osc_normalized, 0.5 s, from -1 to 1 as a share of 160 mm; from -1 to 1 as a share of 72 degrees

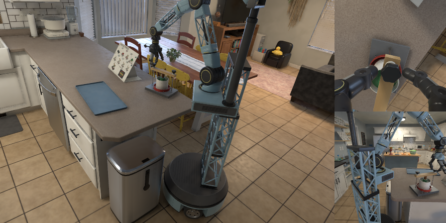R 539 -363 241, 1 -1 -100, -27 -96 1, 46, tips 0 -36 176, 30 122 159, 0 34 178, -30 121 159. Base. Camera 248 1515 923, 6 -85 -52, -99 -13 10

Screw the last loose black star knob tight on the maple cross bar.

[0.005, 0.000, -0.002, -0.004, 0.000, 0.671, 0.39, 0.000, 0.000, 0.000, 0.000, 0.000, 0.000, 0.000, 0.000, 0.000, 0.000, 0.004, -0.009, 0.000, 0.000, 0.000]
